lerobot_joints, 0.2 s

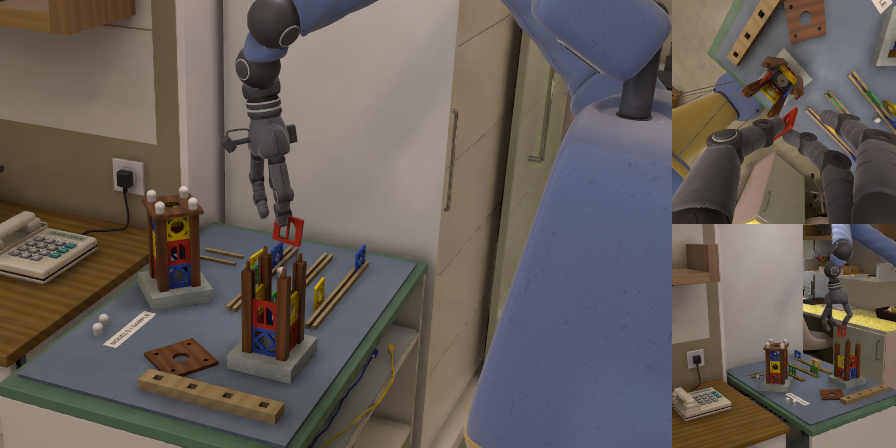R joints 128 22 -124 108 -65 38 -154, 674 -74 288, -18 -1 -98, 81 -57 -14, 21, tips 0 -11 176, 15 57 178, -15 9 176. Torso joints 650. Base. Camera -287 1128 930, 53 -75 -39, -81 -58 4
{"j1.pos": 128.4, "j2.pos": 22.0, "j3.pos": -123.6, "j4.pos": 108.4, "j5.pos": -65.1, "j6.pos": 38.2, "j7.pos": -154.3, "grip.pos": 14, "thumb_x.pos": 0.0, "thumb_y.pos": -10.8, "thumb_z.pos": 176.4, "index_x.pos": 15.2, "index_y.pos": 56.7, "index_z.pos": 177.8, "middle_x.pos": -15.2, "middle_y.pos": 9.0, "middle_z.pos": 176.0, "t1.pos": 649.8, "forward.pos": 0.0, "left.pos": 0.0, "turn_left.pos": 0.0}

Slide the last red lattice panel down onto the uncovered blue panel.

{"j1.pos": 127.3, "j2.pos": 22.1, "j3.pos": -122.6, "j4.pos": 109.0, "j5.pos": -64.0, "j6.pos": 36.8, "j7.pos": -152.2, "grip.pos": 4, "thumb_x.pos": 0.0, "thumb_y.pos": -9.0, "thumb_z.pos": 175.6, "index_x.pos": 15.2, "index_y.pos": 56.9, "index_z.pos": 177.7, "middle_x.pos": -15.2, "middle_y.pos": 4.8, "middle_z.pos": 174.3, "t1.pos": 649.8, "forward.pos": 0.0, "left.pos": -0.1, "turn_left.pos": 0.0}
